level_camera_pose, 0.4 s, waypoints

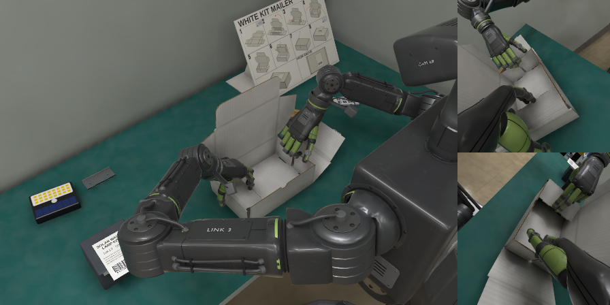R 233 919 918, 20 97 14, -81 24 -54, 0, tips 64 96 80, 23 81 105, 5 84 111, -13 79 106, -31 68 91. L 18 923 750, 2 100 1, -75 2 -66, 81, tips 15 -4 124, 24 -96 125, 7 -104 126, -10 -40 66, -21 -39 60. Base. Camera 989, 0 71 70, 100 0 0
R558730480520597514419524446000t500500500i500500500m500500500r500500500l500500500 L505731437502600501425502434081t500500500i500500500m500500500r500500500l500500500 B500500500

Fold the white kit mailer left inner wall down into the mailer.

R559732480522596514420526447000i500502501r498503502 L504731437502600501425502434015t501475496i499520499m499523498r500500497l500500497
